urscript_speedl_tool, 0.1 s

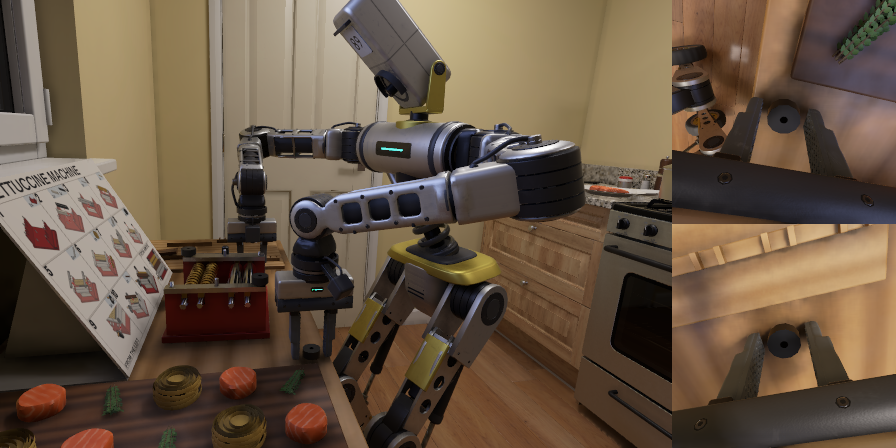R -186 326 921, 0 100 0, 97 0 24, 39. L -22 325 567, 0 100 0, -97 0 -24, 39. Base. Camera 341, 1 22 98, 100 -5 0

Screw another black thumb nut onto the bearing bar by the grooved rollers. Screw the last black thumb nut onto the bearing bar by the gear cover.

speedl(in_tool([0.000, 0.000, 0.000, 0.00, 0.00, 0.00]), a=5) # right
rq_move(166) # right
speedl(in_tool([0.003, -0.003, 0.002, 0.00, 0.00, 0.00]), a=5) # left
rq_move(165) # left
set_base([0.000, 0.000, 0.00])
